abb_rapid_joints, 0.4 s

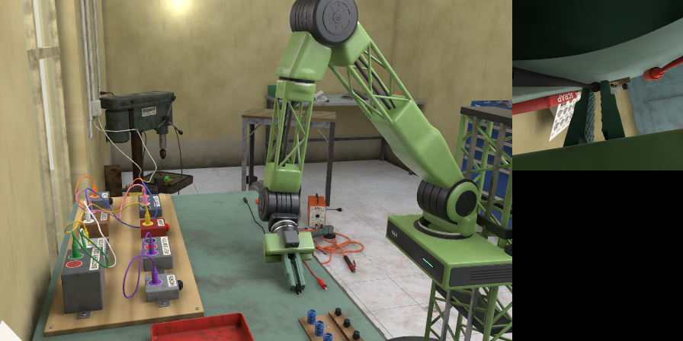R joints -14 40 133 101 59 8, 622 353 857, 0 87 -49, -100 0 0, 10. Torso joints 550. Base. Camera 882 1216 1374, -18 -95 -27, -98 18 2
MoveAbsJ [-14.3,40.1,133.2,100.6,59.0,7.5], vmax, fine, tool0;
g_MoveTo 10.2;
Set_torso [550.2];
Set_base [0.0,0.0,0.0];

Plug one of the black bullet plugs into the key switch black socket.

MoveAbsJ [-14.6,37.5,132.2,97.4,56.0,10.5], vmax, fine, tool0;
g_MoveTo 0.2;
Set_base [0.0,0.1,0.0];
